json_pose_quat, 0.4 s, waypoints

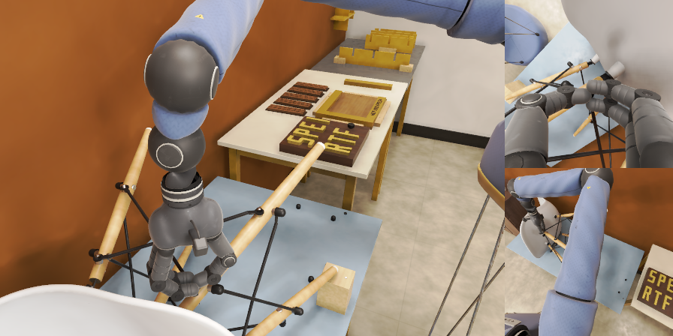R 755 56 376, -2 5 -100, 96 28 0, 0, tips 0 -8 157, 15 5 158, -15 6 158. Base. Camera 686 528 889, -5 -86 -51, -100 6 0
{"arm": {"position": [0.755, 0.056, 0.376], "rotation": [0.022, -0.598, -0.801, -0.015], "gripper": 0.000, "thumb": [0.000, -0.008, 0.157], "index": [0.015, 0.005, 0.158], "middle": [-0.015, 0.006, 0.158]}, "base": [0.000, 0.000, 0.000]}

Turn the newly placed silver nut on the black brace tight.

{"arm": {"rotation": [0.022, -0.615, -0.788, -0.015], "gripper": 0.008, "thumb": [0.000, -0.016, 0.159], "index": [0.015, 0.015, 0.160], "middle": [-0.015, 0.015, 0.160]}}
